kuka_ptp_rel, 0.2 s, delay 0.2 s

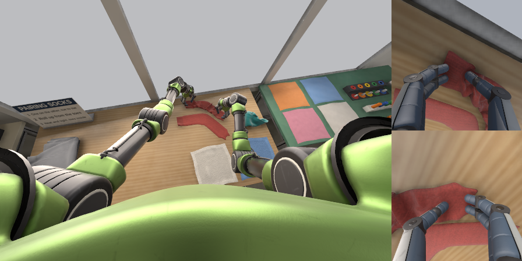R joints 8 10 86 32 -71 126, 577 -235 821, -1 0 -100, -74 -67 0, 30, tips 0 -24 146, 12 23 147, -12 23 147. L joints -15 45 30 37 -53 114, 703 -5 823, -1 0 -100, 43 -90 0, 30, tips 0 24 145, 12 -23 147, -12 -23 147. Torso joints 670. Base. Head -5 66. Camera 95 -6 1653, 40 -3 -91, -9 -100 0

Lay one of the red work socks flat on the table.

R: PTP_REL {A1 0.05, A2 0.05, A3 -0.31, A4 0.07, A5 0.19, A6 -0.19}
R: GRIP(29.9)
L: PTP_REL {A1 0.04, A2 0.41, A3 -1.20, A4 0.37, A5 0.60, A6 -0.64}
L: GRIP(30.3)
